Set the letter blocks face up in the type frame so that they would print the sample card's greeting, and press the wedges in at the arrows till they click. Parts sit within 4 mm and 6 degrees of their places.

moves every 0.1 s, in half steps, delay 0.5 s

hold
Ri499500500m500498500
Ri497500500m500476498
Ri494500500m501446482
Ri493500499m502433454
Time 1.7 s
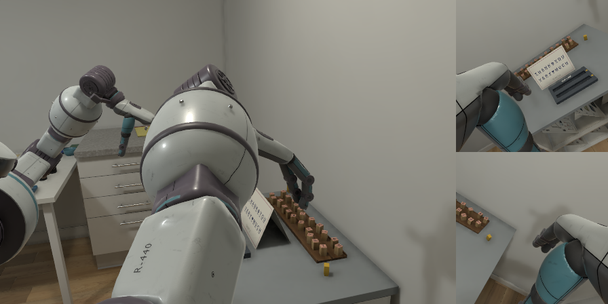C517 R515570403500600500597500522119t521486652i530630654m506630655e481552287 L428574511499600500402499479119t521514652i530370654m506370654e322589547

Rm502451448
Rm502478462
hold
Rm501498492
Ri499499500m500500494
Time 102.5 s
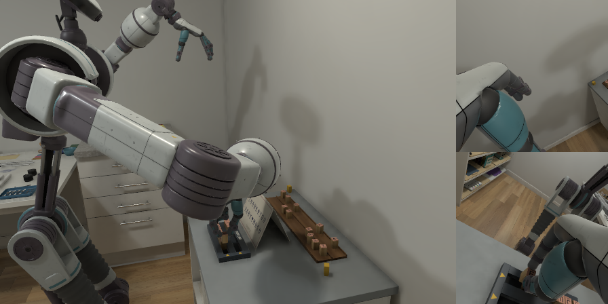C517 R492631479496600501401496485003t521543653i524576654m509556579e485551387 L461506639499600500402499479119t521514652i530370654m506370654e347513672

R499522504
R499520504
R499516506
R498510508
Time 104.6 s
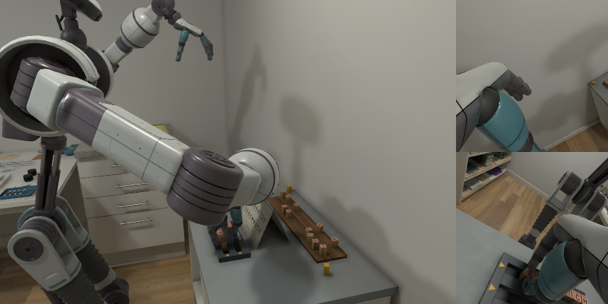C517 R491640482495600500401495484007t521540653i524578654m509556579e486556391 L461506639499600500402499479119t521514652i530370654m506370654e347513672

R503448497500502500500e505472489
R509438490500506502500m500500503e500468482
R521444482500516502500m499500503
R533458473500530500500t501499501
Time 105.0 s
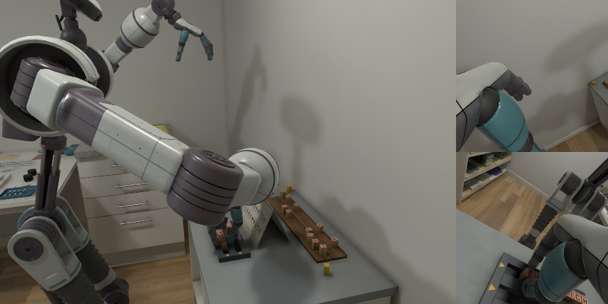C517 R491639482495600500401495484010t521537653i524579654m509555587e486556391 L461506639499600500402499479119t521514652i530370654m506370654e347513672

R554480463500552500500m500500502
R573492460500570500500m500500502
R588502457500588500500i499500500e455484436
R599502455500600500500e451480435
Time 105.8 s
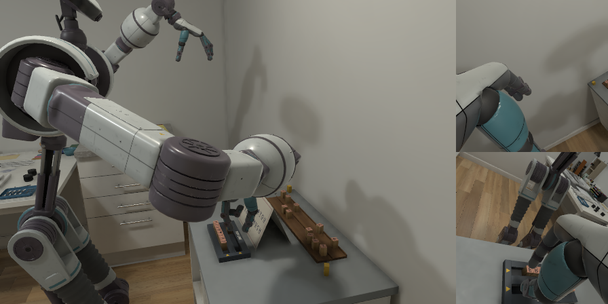C517 R507624473495600501407495536011t522536654i524580655m508555593e479547376 L461506639499600499402499479119t521514652i530370654m506370654e347513672

R593500489501600496500e470484468
R579504504501592496500e482488479
R569500514501582496500e493486488
R558500518501570496500
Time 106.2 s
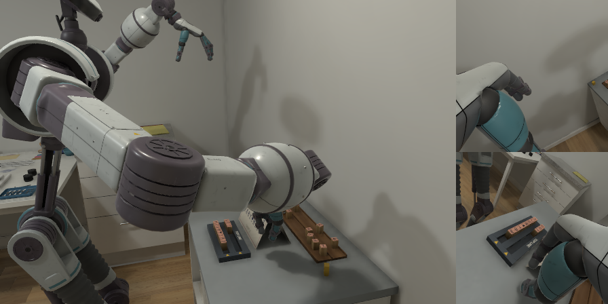C517 R529625464497600503459496591011t522536654i523580655m508555593e469543365 L461506639499600499402499479119t521514652i530370654m506370654e347513672

R549500520499562496500
R547500519499558496500
R546500521499558496500e507522514
R546504525499560496500e505552522
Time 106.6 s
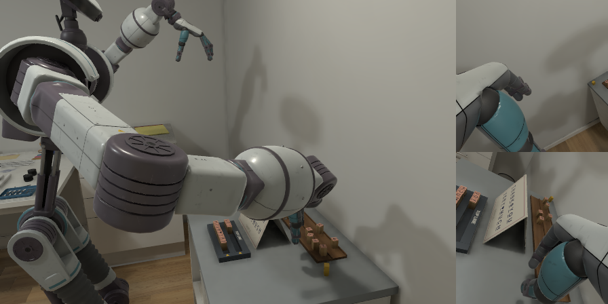C517 R547625463499600503525497597011t522536654i523580655m508555593e466540361 L461506639499600500402499479119t521514652i530370654m506370654e347513672

R549506526499560496500e505572530
R551506526499562496500e508586543
R556514532499570498500e519590560
R557524538499574498500
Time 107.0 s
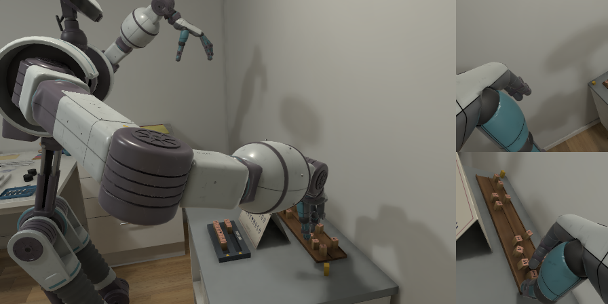C517 R557624467501600503563498577011t522536654i523580655m508555593e468540363 L461506639499600500402499478119t521514652i530370654m506370654e347513672

R547530538497562495500
R533528532497544495500
R515524524497526497500
R505520515497512497500
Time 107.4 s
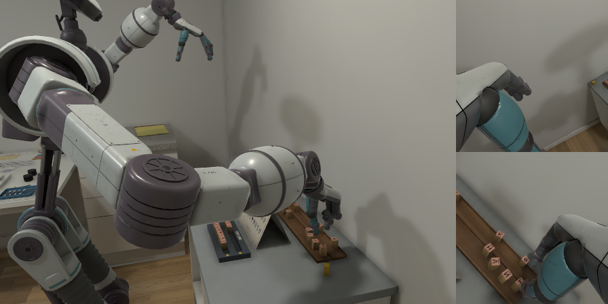C517 R568626472501600502591498541011t522536654i523580655m508555593e471556371 L461506639499600500402499479119t521514652i530370654m506370654e347513672

R500510508
hold
hold
R500500502500500500500
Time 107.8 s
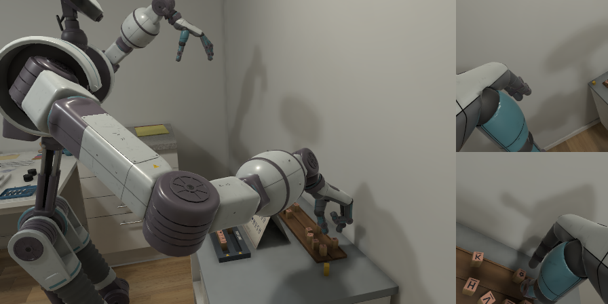C517 R575631478502600501600498508011t522536654i523580655m508555593e476566384 L462506639499600500402499478119t521514652i530370654m506370654e347513672

R501502502
R504502501
R508504500
R510512500
R508520500
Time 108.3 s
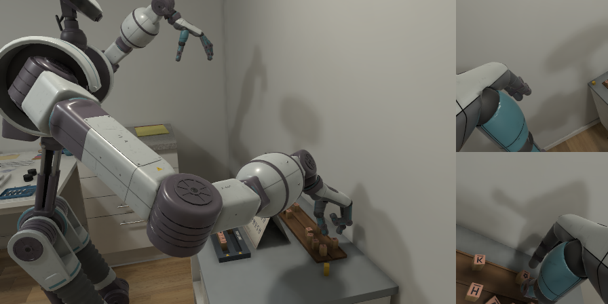C517 R576632479503600500600497506011t522536654i523580655m508555593e477568385 L461506639499600500402499479119t521514652i530370654m506370654e347513672

R504524501500498500500
R502524500t500504500i501497500
R500520500t500506500i501494500
R500514500t500506500i501494500
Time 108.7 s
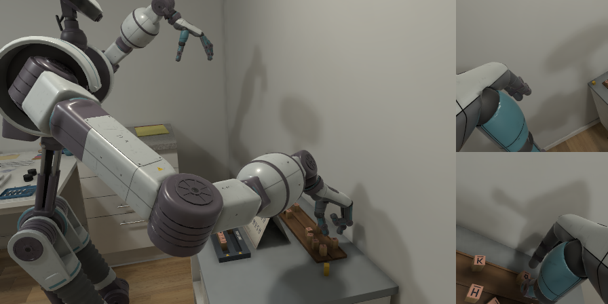C517 R577633479503600500600497506011t522536654i523580655m508555593e477568386 L461506639499600500402499479119t521514652i530370654m506370654e347513672

R500506500t500506500i501494500
Rt500502499i500497499
Rt501507498i501493498m500499498
Rt501511496i501489496m500499496
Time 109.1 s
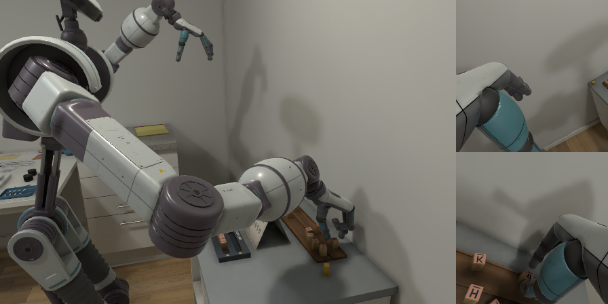C517 R578638479503600500600497507009t522538654i523579655m508555593e477570388 L461506639499600500402499479119t521514652i530370654m506370654e347513672

R500494500t501513496i502488496
R500472500t501513496i502487496m500500496e506482493
R500440500m500500496
R500400500500498500500m500500496
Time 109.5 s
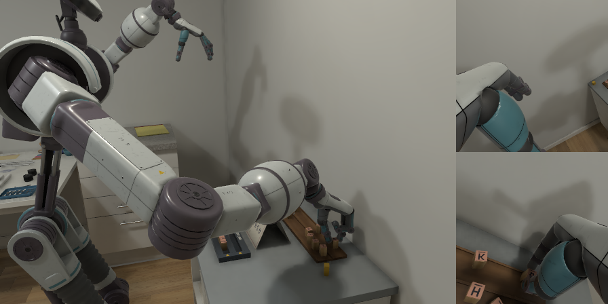C517 R578639480503600500600497507004t521541654i524575656m508555593e476570388 L461506639499600500402499479119t521514652i530370654m506370654e347513672

R493374503500494500500m500500496
R487360503500482500500e509438469
R472370506500468502500m500500496e502434464
R455398510500448502500e490442455
